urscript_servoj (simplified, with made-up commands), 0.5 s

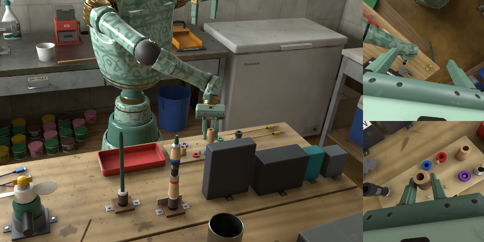R joints 85 11 -115 70 78 -100 -23, 599 -180 53, 45 -54 -71, -77 -64 0, 30. L joints 131 7 -93 82 164 -118 115, 412 -18 430, 0 0 -100, 0 100 0, 110. Torso joints 356. Base. Camera 1258 -1225 827, -53 69 -50, 77 63 5
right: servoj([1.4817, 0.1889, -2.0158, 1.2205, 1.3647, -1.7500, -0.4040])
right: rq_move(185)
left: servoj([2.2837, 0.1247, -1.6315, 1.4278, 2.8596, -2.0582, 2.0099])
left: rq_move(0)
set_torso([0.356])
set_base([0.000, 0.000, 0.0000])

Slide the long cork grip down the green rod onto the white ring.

right: servoj([1.6598, 0.4526, -1.9896, 1.4661, 1.4887, -1.8631, -0.4016])
right: rq_move(255)
left: servoj([2.2855, 0.1256, -1.6312, 1.4279, 2.8613, -2.0594, 2.0104])
